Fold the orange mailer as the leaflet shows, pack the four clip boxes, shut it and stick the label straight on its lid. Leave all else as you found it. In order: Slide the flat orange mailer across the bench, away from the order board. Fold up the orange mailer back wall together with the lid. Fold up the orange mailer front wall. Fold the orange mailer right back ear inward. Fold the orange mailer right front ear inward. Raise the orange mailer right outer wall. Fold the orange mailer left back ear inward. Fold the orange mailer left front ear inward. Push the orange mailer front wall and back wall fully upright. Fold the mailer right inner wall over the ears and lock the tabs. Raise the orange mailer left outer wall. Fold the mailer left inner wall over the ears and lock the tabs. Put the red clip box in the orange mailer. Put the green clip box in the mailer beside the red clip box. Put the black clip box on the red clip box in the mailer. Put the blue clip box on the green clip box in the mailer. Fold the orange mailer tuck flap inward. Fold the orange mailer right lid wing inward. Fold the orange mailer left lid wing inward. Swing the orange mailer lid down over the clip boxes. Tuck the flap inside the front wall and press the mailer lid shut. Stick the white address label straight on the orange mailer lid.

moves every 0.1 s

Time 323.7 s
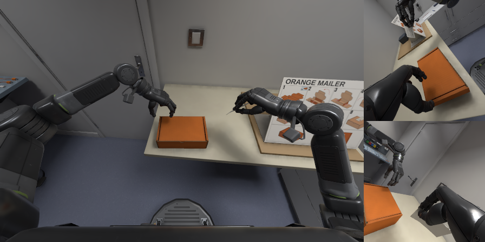C549 R552585340461581544446441561000t517537624i523548625m505548625r490543556l478542551e609610251 L477607352499600500400499492061t515491624i524415626m506415625r490460566l479461560e396567303

R473514497504482506500i498493497 L510484506500490502500i499504500m500504500r500500499l500500499
R472514497503481506500 L504493502500496501500t499500500m500501500r499500500l501500500
R471514497503481506500 Lt500498500i500503500m500503500
R471514497503481506500 Lt500490499i500508499m500507499r500500499l500500499
R472514497502482506500 Lt500499500i501502500m500501500r500500501l500499500
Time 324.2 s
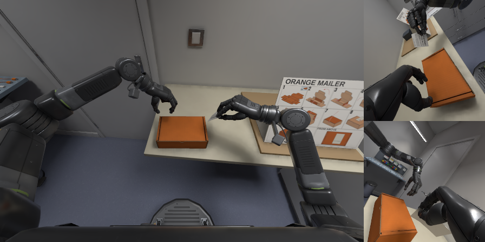C549 R535593338438572530436431534000t517537624i523548625m505548625r490543556l478542551e601616255 L480603354497600499401497484038t515479624i523426625m506425625r490460565l479461559e398564305

R472514497502482506500 Lt500495500i500503500m500503500r501500500l500499500
R472514497502482506500 Lt500503500i500499500m500500501r500500501l500500501
R471514497501481506500 Lt500502500
R471514498501481506500
R471514498500481506500m500495497
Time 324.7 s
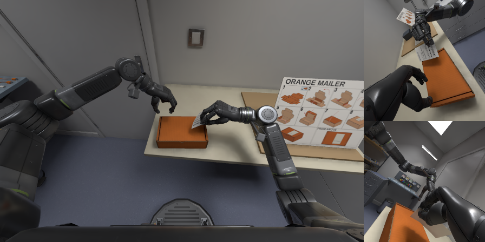C549 R520601336423564507437423511000t517537624i523548625m505548625r490543556l478542551e590619264 L480603354498600499401497484041t515481624i523425625m506425626r490460566l478461560e398564304

R472514498500482506500
R473515497500483506500m500496497
R479518498500487505500
R488520498499491503500m500496498 L500499499
R497522499
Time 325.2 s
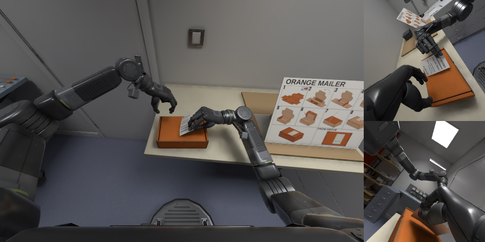C549 R509611335419557487443418497000t517537624i523548625m506548624r490543556l478542551e579620273 L480603354498600499401498484041t515481624i523425625m506425626r490460566l478461560e398564304

R502520499
R505517499
R506513499
R504507499
R502502499
